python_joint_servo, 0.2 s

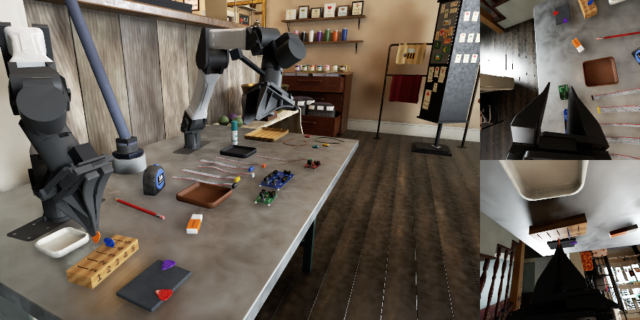R joints -36 -35 147 35 72 -27, 257 -399 61, 61 -5 -79, 5 100 -2, 0. L joints 32 32 61 61 61 99, 423 -68 201, 8 -62 -78, -85 37 -38, 36. Camera 640 -731 325, -33 89 -31, 94 35 0
right.servo_j([-0.622, -0.618, 2.572, 0.604, 1.252, -0.479])
right.gripper.move(0.000)
left.servo_j([0.556, 0.556, 1.059, 1.062, 1.063, 1.721])
left.gripper.move(0.036)

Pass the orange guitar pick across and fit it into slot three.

right.servo_j([-0.622, -0.618, 2.572, 0.594, 1.252, -0.481])
